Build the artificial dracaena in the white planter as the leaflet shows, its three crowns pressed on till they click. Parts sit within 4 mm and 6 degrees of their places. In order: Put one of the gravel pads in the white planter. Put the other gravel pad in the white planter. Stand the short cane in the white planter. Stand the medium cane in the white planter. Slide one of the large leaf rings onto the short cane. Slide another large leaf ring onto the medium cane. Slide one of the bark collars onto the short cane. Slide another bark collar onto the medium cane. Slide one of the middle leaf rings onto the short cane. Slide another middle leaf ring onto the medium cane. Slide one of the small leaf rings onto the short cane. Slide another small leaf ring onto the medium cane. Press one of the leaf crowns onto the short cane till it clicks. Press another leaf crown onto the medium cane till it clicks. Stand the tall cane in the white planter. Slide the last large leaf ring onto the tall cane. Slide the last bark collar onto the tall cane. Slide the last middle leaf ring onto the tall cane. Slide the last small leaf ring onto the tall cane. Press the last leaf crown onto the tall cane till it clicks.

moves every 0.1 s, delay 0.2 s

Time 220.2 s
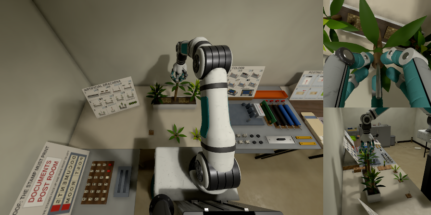C557 R534668428501600499419501559029t500478647i521493646m513518646r487518647l478493647e543564336 E500557

R501469496t500506498i493502497m495494497r505493497l508502497
R501482489t500501500i500500501m500499500r501499500l501500500
R501493479500498500500t500501500i499500500m500499500r501499500l501500500
R501506466500497500500t500505498i494502497m496494497r504494497l507502497
R502515457500496500500t500500501i500500501m500501501r500501501l499500501
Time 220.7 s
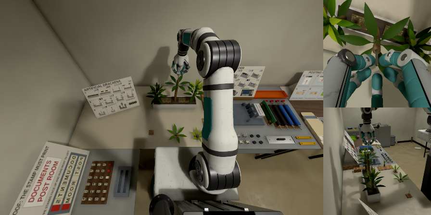C557 R534653425501600499419501559022t500481646i519494646m511515645r489515646l483494646e543556330 E500557

R502523454500496501500t500498501m501501501r499502501
R502527455500495501500m502503502
R502530457499495500500
R501532458499495500500
R501534459500495500500
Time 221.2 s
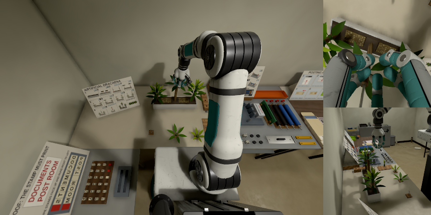C557 R535663403500600500414500552022t500480647i518494647m511515646r489516646l482494647e544546319 E500557

R502535460500495500500
R502536461500495500500
R502537463500494500500
R502538464500494500500
R502539464500495500500
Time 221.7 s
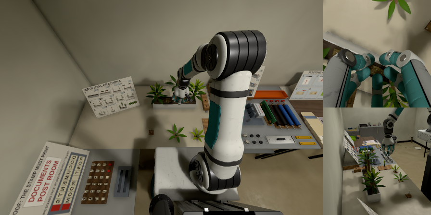C557 R535683382500600500410500543023t500480647i519494647m511516646r489516646l482494647e543543315 E500557

R501540465500495501500
R501540466500495501500
R502541467500495500500
R502541468500495500500
R501542469500495500500
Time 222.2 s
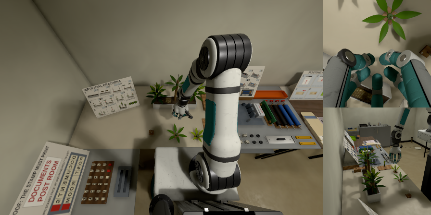C557 R535705364500600500406500534023t500480647i519494647m511516646r489516646l482494647e541548322 E500557

R501543471500495500500
R501543474501496500500
R502541478501497500500
R502534485500497500500
R501525493
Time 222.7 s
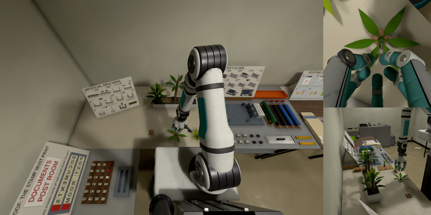C557 R536729349500600500403500526023t500480647i519494647m511516646r489516646l482494647e538563335 E500557

R501513498
hold
hold
hold
R498510501
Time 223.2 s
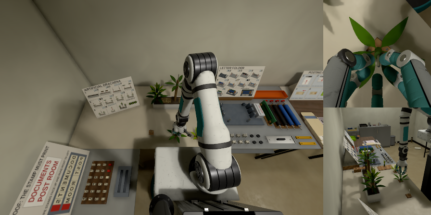C557 R536738346500600500403500524023t500480647i519494647m511516646r489516646l482494647e537573342 E500557

R495520502501500500500
R496521501
R500517499
R502515499
R501514499
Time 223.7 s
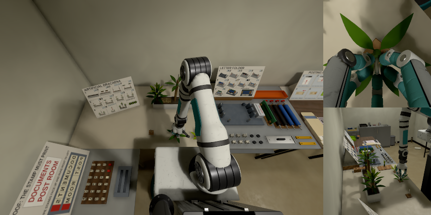C557 R534745347500600500403500524023t500480647i519494647m511516646r489516646l482494647e535580344 E500557

R501512499
R501509499t500502500i498501500m499499500r501499500l502501500
R501505499t500505500i495502500m498497500r502496500l505502500
R501502500t500505500i495502500l505502500
R501501499t500504500i496502500m497496500r503496500l504501500
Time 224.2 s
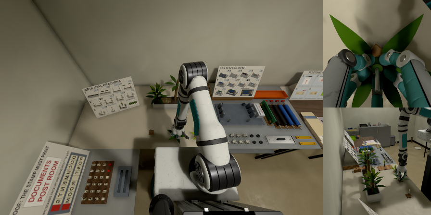C557 R534752347500600500403500524021t500482647i518494647m511515646r489515646l482495647e534587347 E500557

R501501499t500502499i497501498m499498499r502498499l504501498
Rt500505497i492502495m496494496r505493495l508502495
R501501499t500508495i488504492m493490493r508489492l513504492
Ri487504492m493490493
hold
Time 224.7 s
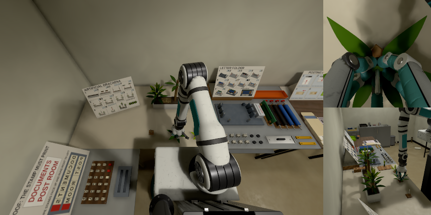C557 R535753347500600500403500524014t500486646i514495646m509512646r491512646l487496646e534588348 E500557

hold
R500488499
R500476499r508490493
R500468500
R501466499
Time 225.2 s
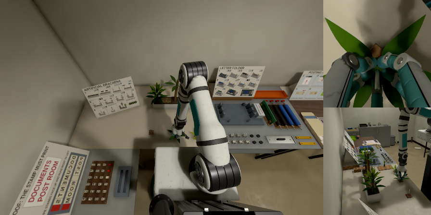C557 R534750347500600500403500524013t500486646i513495646m509512645r491512646l487496646e534587347 E500557

R501465500l512503493
R500467500i489505494
R500475502
R501484503
R501488504500501500500
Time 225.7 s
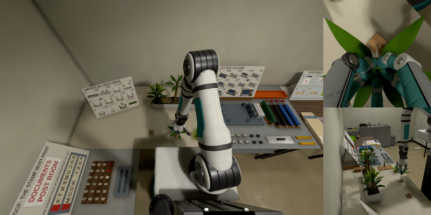C557 R534732347500600501403500524013t500486646i513495646m509512645r491512646l487496646e536569339 E500557

R501489504
R501489504500501499500
R501488504
R501482509500502500500
R501469520500503500500
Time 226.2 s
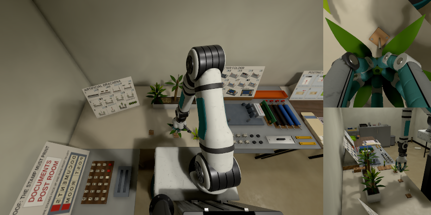C557 R534726350500600500403500525013t500486646i513495646m509512645r491512646l487496646e537563335 E500557

R500458530500504500500
R500455534500505500500i489506493l512502493
R500457535500506500500
R500458535500506500500
R500458536500505500500
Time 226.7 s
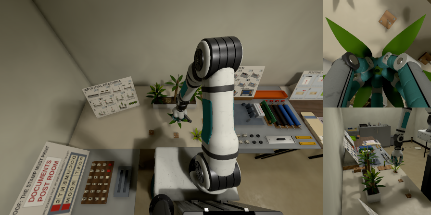C557 R534707364501600501405500532013t500486646i513496646m509512645r491512646l487496646e540552325 E500557

R501457536500505500500
R501458536500506500500
R501459537500506500500
R500459537500506500500
R500459537501506500500
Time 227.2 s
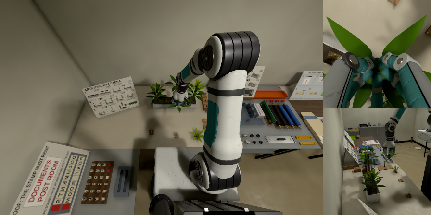C557 R534685384501600500409500542013t500486646i513496646m509512645r491512646l487496646e542545318 E500557

R500459537501506500500
R501459538500506500500
R501460538500505500500r508489492
R501461539500505500500
R501462538500505500500
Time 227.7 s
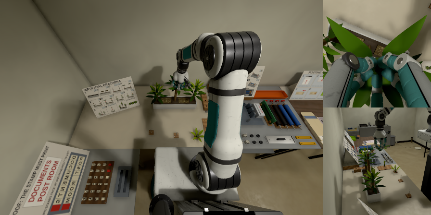C557 R533663404501600501415500552013t500486646i513496646m509512645r491512646l487496646e543545318 E500557

R501463538501505500500
R500469535501504500500
R501480529500503500500
R501493520
R501507509501501501500
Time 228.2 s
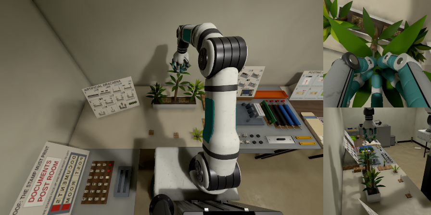C557 R533645425501600501419501559013t500486646i513496646m509512645r491512646l487496646e543552326 E500557

R501512501
R501507498
hold
R501499499
Rl511503494
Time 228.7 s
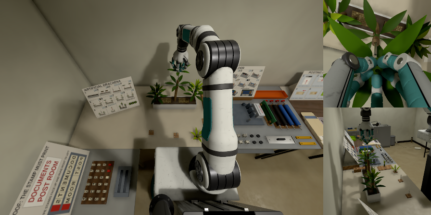C557 R533647429500600501420500560013t500486646i513496646m509512645r491512646l487496646e543556330 E500557

R503501498
R505506497498500500500
R506509497
R504509498
R502507498
R501507498
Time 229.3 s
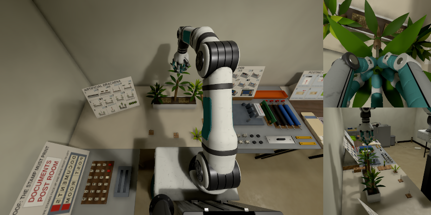C557 R534651428501600499420501560013t500486646i513496646m509512645r491512646l487496646e543558331 E500557

R501506499
hold
hold
hold
hold
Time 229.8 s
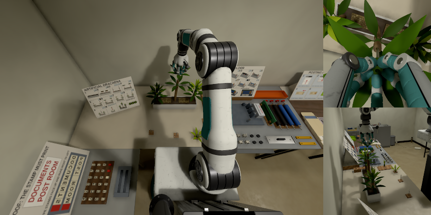C557 R534654428501600499420501560013t500486646i513496646m509512645r491512646l487496646e543558332 E500557

hold
R501510499
R502522499
R502528498
R502525499500500500500
R501516499
R501508498t500506497i491504495m495493495r506492495l508502496
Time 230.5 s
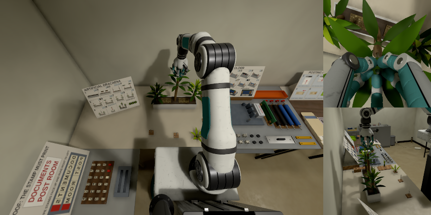C557 R534662428501600499420501560013t500486646i513496646m509512645r491512646l487496646e543561334 E500557

Rt500502499i497501498m498498498r502497498l503501498
Rt500499500i501500500m500501500r500501500l499500500
hold
Rt500499500i501500500m501500500r500500499
Rm501501500r500500499l499500500
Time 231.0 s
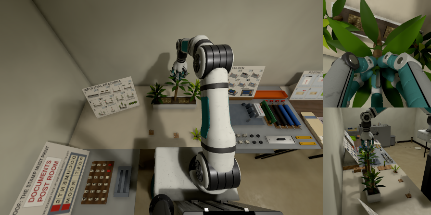C557 R534666428501600499420501560015t500485646i514495646m509513646r490513646l486496646e543563335 E500557

Rt500497500i503499500m502502500r498502500l497499500
Rt500493500i507498500m504505500r496506500l493497500
Rt500493500i507498500
Ri505499500m502503501r498503501
Ri502500500
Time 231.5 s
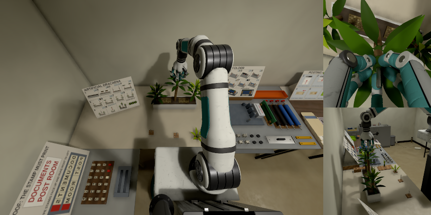C557 R534666428501600499420501560022t500481646i518494646m511515646r489515646l483495646e543563335 E500557

hold
hold
R501487499
R501474499t500498500i502499500m501502500r499502500l498499500
R502463498t500494500i505498500m503505500r497505500l494498500
R503460495500499500500t500491500i508497500m505508500r495508500l491497500
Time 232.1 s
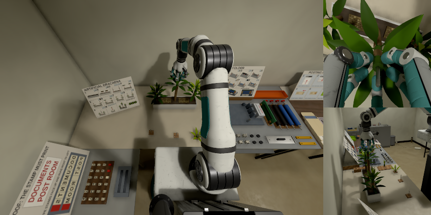C557 R534663428501600499420501560030t500477646i522493646m513518647r486518647l478493646e543561333 E500557

R507467488t500490500i510496500m507509500r493509500l490497500
R512480479500498500500t500489500i511496500m507509500r493509500l489497500
R519495468500497500500t500489500i512496500m507509500r493509500l489497500
R524506460499497500500t500489500i512496500m507510500r493510500l489496500
R525516456499497500500t500489500i511497500m507510500r493510500l489496500
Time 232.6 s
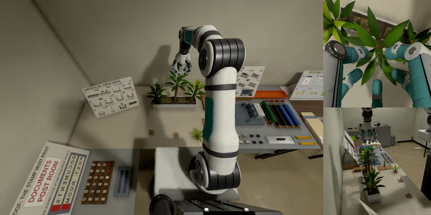C557 R537648423501600500419501558054t500465646i533489646m520528647r480528647l467489646e544553327 E500557

R524522456500497500500t500489500i511497500m507510500r493510500l489496500
R524527458500497500500t500489500i511497500m507509500r493509500l489496500
R523530460500496500500t500489500i511496500m507509500r493509500l489496500
R522532461500496500500t500489500i511496500m507509500r493509500l488497500
R522532462500496500500t500489500i511496500m507510500r493510500l488497500
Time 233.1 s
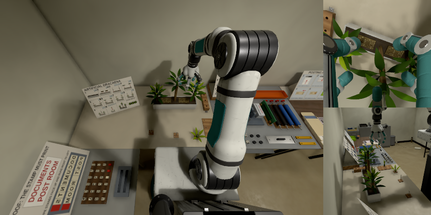C557 R549658402501600500416501554089t500447646i549484646m531542647r469542647l451484647e549542315 E500557

R521534462500496500500t500489500i511496500m507510500r493510500l489497500
R521535463500496500500t500489500i511496500m507510500r493509500l489496500
R520536464500496500500t500491500i509497500m506508500r495508500l491497500
R519537466500496500500t500495500
R519538466500496500500
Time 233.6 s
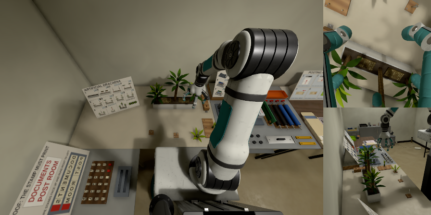C557 R560676382500600500412500547125t500429646i566478647m541557647r459557647l434479647e554540311 E500557

R519539467500496500500
R518540467500497499500i501500500
R518541468500497499500
R517541469500496500500
R517541470500496500500
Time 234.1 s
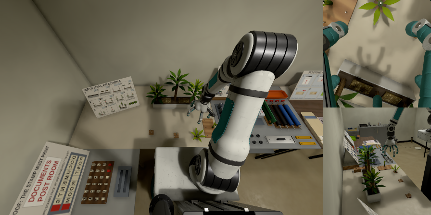C557 R570698364500600500409500540136t500424646i572476647m545561647r456561647l428477647e560545317 E500557

R516542471500497500500
R515543472501497500500
R514543474501497500500
R512541478500497499500
R508535486
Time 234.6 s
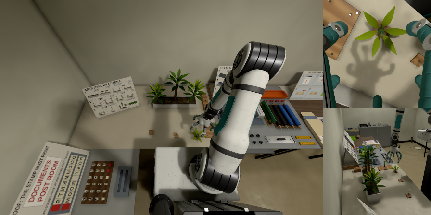C557 R579721349500600500406500534136t500424646i572476647m545562647r456561647l428477647e572559328 E500557

R503526493
R500513497
R500503499
hold
hold
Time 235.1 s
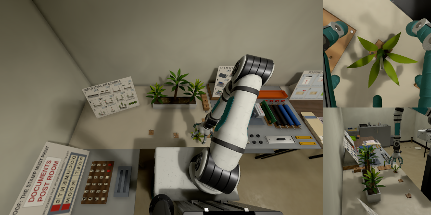C557 R582737342500600500405500532136t500424646i572476647m545562647r456561647l428477647e580573336 E500557

hold
hold
R499500500
hold
hold
hold
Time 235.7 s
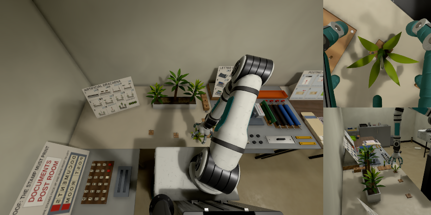C557 R582737343500600500405500532136t500424646i572476647m545562647r456561647l428477647e579573336 E500557

R497506499
R495513499
R496517499
R499517499
R500514499
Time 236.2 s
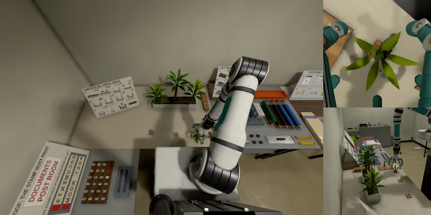C557 R581741343500600500405501532136t500424646i572476647m545562647r456561647l428477647e579576338 E500557

R500509499
R500504499
hold
hold
Rt500502500i499501500r500499500l501500500
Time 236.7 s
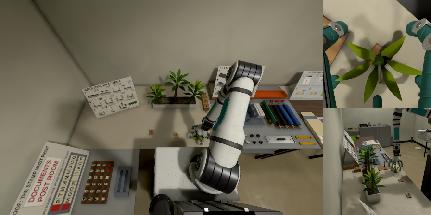C557 R581747343501600500405501532136t500424646i572476647m545562647r456561647l428477647e580582341 E500557

Rt500506500i495502500m498497500r502497500l504501500
Rt500509500i492503500m496494500r504494500l508502500
Rt500510500i490503500m494492500r506492500l510503500
Rt500508500i490503500m494491500r506491500l511504500
Rt500505500i495501500m494491500r506492500l504502500
Rt500504500i499500500m497497500r502497500l499500500
Rt500492500i501499500m497497500r502497500l499499500
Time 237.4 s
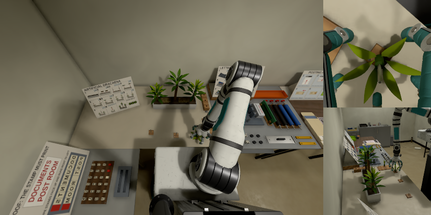C557 R581747343501600500405501532115t500436646i562480647m539554647r462553647l438480647e580582341 E500557

Rt500497501i494501500m498498500r502497500l507501500
Rt500503501i489503500m495493500r505493500l512503500
Rt500509500i485505499m493490499r507490499l515505499
Rl511503499
Rt500513499i487502499m494491498r506491498l513502499
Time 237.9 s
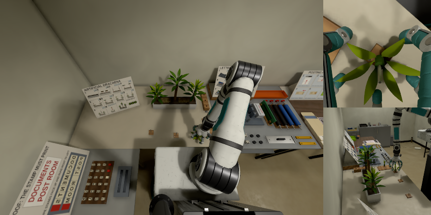C557 R581747343501600500405501532106t500433647i558482647m534547647r466547647l442482647e580582341 E500557

Rt500510500i492499500m497495499r503495499l508499500
Rt500507500i495498500m500498500r501498500l505498500
R500497500t500504500i498497500m502501500r498500500l502497500
R500487499t500504500i499496500m503502500r497501500l501497500
R500477499t500503500i499497500m503503500r497501500l501497500
R500470499i499497500m501501500r498502500l501497500
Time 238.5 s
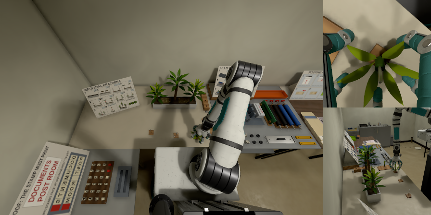C557 R581747343501600500405501532097t500435646i553485646m530542646r470543647l447485646e580582341 E500557

R500467499
R500466500t500505500i497498500m499498500r502498500l503498500
R499465500t500506500i495498500m498497500r503496500l505498500
R497461504500501500500i494499500
R495457509i496498500r501499500
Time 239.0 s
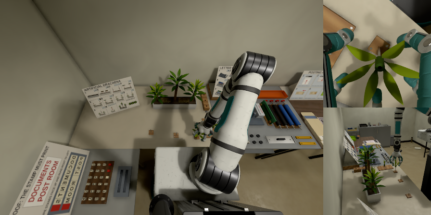C557 R581731343500600500405500532100t500435646i554484646m532544646r468544647l446484646e577567333 E500557

R491456516499502500500t500504500i497497500m500501500r500501500l502497500
R487455523499502500500i499497500m501502500r499502500l501497500
R484456528500502500500t500503500
R483458530500502500500i499498500r499500500l501498500
R482460532500502500500
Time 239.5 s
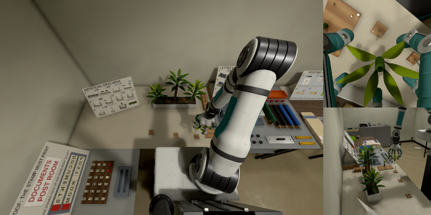C557 R577709350501600500406501534099t500435646i554484646m531543647r469544647l446484646e567549320 E500557

R482461533500502500500t500504501i497498500m500499500r501499500l502498500
R482462534500503500500t500505501r501498500l503498500
R481463535500503500500i496498500m499498500l504498500
R481463535500502500500t500506500i495498500m498498500r502497500l505498500
R481463535500502500500
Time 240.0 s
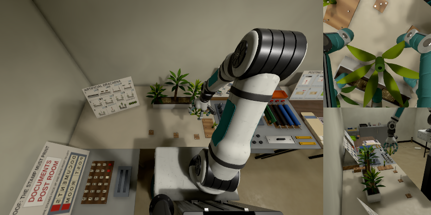C557 R567687368502600500408502538100t500435647i554484646m532544647r468544647l446484646e557540311 E500557

R481464535500502500500t500505500i497498500m500499500r501500500l503498500
R480465536500502500500t500504500i498497500m501501500r499501500l502497500
R480466536501503500500i499497500m501502500r498502500
R480466537501503501500t500503500i499498500r499501500l501498500
R480467537500502501500i498498500m501501500
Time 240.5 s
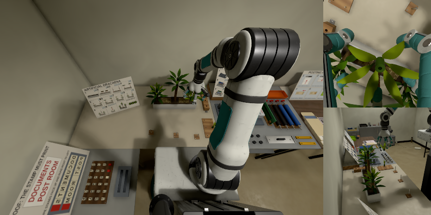C557 R556668387503600499409503542098t500435647i554484646m531543647r469543647l446484646e551539310 E500557

R480467537500502500500t500505500i496498500m499498500r501498500l503498500
R480468538500502500500t500506500i495498500r502497499l505498500
R480468538501502500500m498497500
R480471538501502500500i496498500m499499500r501500500l504498500
R480474536501502500500t500504500i497497500m501500500r499502500l502497500
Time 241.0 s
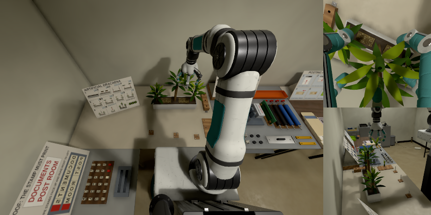C557 R545650408503600499412503547098t500435646i554484646m531543647r469543647l446484646e547543316 E500557

R483483530i498498500m501502500r498502500l501497500
R488492523500501500500t500503500i499498500r499501500
R495504512m501502500l501498500
R499512503m501501500l502498500
R501510499t500505500i497498500m500499500r501499500l503499500
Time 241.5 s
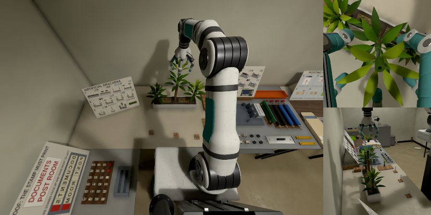C557 R535639425503600499413503549099t500435646i554484646m531544647r468544646l446484647e543553327 E500557

R501503498501500501500i496498500m499498500r501498500l504499500
Rl505499500
Rr500499500l504498500
Ri498497500m500500499r500501500l502497500
Rt500503501i499498500m501501500r499501500l501497500
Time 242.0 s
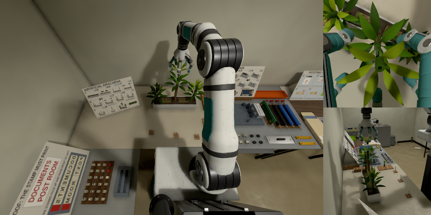C557 R534643427503600500413502549099t500435646i554484646m531543647r469544646l446484647e543554328 E500557

R502499499r499501500
R503499498i499498500m501501500r499500500l501498500
Rt500506500i496498500m499498500r501497500l504499500
Rt500508500i494499500m498497500r503496500l506499500
Rm497497500
Rt500506500i495498500m499499500r501498500l505498500
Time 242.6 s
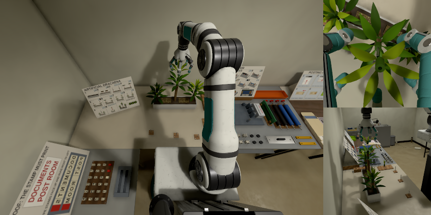C557 R535643427503600500413502549100t500435647i554484646m532544646r468544646l446484647e543554328 E500557

R502501499t500504500i497497500m501501500r499501500l503497500
R505506499499500499500i498497500m502502500r498502500l502497500
R505509499t500503500i499497500r499501500l501497500
R503508500
R502507499t500504500i497498500m499499500r501499500l503498500
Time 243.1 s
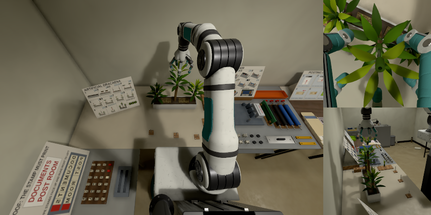C557 R536645427504600499413504549099t500435647i554484646m532544647r469544647l446484647e543555329 E500557

R501507498t500506500i495498500m498497500r502497500l505499500
R501505498t500507500i494499500l506499500
Rt500506500i495498500r501499500l505498500
Rt500505500i497497500m500501500r500501500l503497500
Rt500504500i498497500m501502500r499502500l502497500
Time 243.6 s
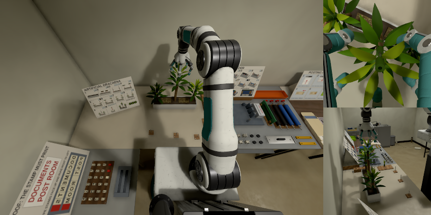C557 R536649427504600499413504549097t500435646i554484646m531542647r469543647l446484647e543556330 E500557

R501499499t500503500i499497500r499501500l501497500
R501506499i499498500m502501500r499501500l501498500
R501518499t500503500i499498500m501501500r499501500l501498500
R502522499500500501500i498498500r499500500l502498500
R502514499t500505501i497498500m499499500r500498500l503498500
R501505498t500502500i498499500r500499500l502499500
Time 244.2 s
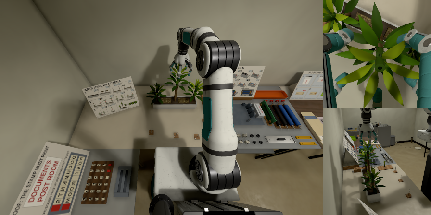C557 R536653427504600499413504549100t500435646i554484646m532544647r469544647l446484647e543557331 E500557

Rt500500499i501500500m500499500r501500500l499500500
Rt500499500m501501500r500501500
Ri501499500m501502500r499502500
Rt500499500i501499500m501502500l499499500
Rt500499500i502499500m502502500r499502500l498499500
